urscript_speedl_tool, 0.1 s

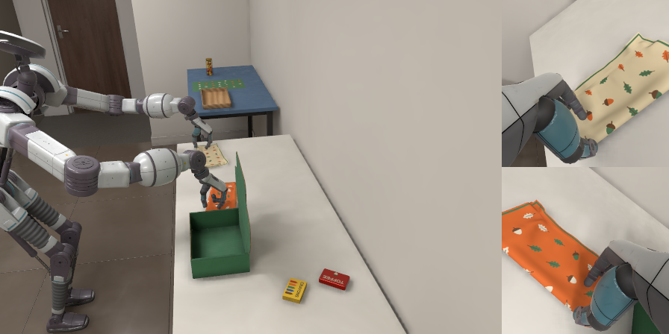R -201 1013 1564, -22 97 -3, 96 23 14, 25, tips 21 27 153, 22 90 155, 8 54 93. L -318 1014 2200, -23 97 -5, -96 -24 -14, 24, tips 21 -27 153, 22 -89 154, 9 -54 92. Base. Camera 1041, -1 47 88, 100 3 0

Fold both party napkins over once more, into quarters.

speedl(in_tool([0.053, -0.150, 0.040, 0.00, 0.00, 0.00]), a=5) # right
rq_move(202) # right
set_thumb([0.000, 0.000, 0.000]) # right
set_index([0.000, 0.000, 0.000]) # right
set_middle([0.000, 0.000, 0.000]) # right
speedl(in_tool([0.027, 0.118, 0.028, 0.00, 0.00, 0.00]), a=5) # left
rq_move(202) # left
set_thumb([0.000, 0.000, 0.000]) # left
set_index([0.000, 0.000, 0.000]) # left
set_middle([0.000, 0.000, 0.000]) # left
set_base([0.000, 0.000, 0.00])
